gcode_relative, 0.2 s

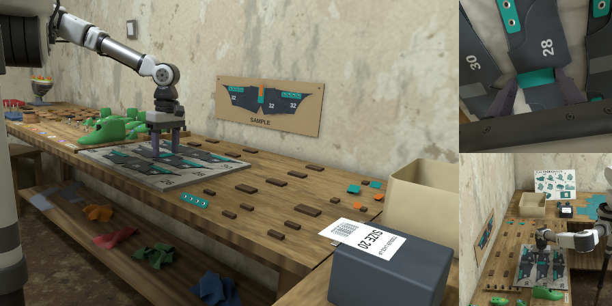R 629 -14 31, 0 0 -100, -99 15 0, 60. Base. Camera -92 -689 280, 82 51 -24, 54 -84 6

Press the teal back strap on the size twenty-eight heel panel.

G91 G1 X0.0 Y0.0 Z3.9 A0.0 B0.0 C0.0 S69.8
